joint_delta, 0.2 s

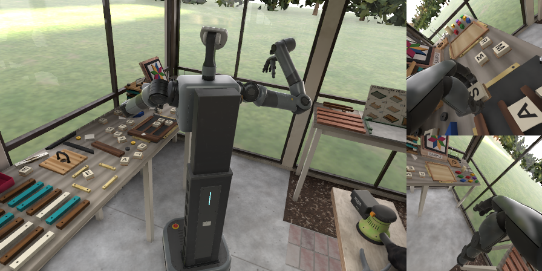R joints -26 73 70 125 93 -98 15, 361 -486 1297, 0 0 -100, 100 0 0, 96, tips 17 -13 122, 29 106 123, 6 107 125, -18 107 121. L joints 37 40 -39 82 55 -55 -3, 675 185 918, 0 1 -100, -82 58 1, 35, tips 17 -21 123, 26 -72 125, 6 -71 125, -13 -42 57. Torso joints 745. Base. Camera -1075 324 1744, 83 -24 -51, -23 -97 8

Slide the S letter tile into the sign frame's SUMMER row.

L499490496478508515481485t502480495i499510498m500511497r500501501 B500500500
